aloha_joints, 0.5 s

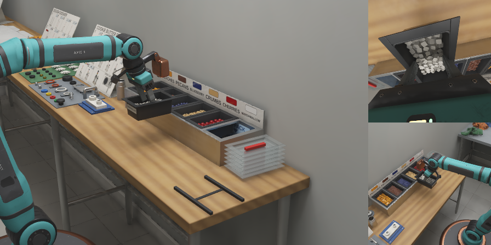R joints -62 -18 113 -1 66 3, 290 430 166, 17 29 -94, -86 51 0, 63. Camera 1153 -1058 782, -40 83 -38, 90 43 -1
[-1.089, -0.310, 1.968, -0.019, 1.145, 0.055, 0.57]

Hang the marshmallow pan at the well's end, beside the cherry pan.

[-0.852, -0.166, 1.844, 0.062, 1.126, -0.202, 0.63]
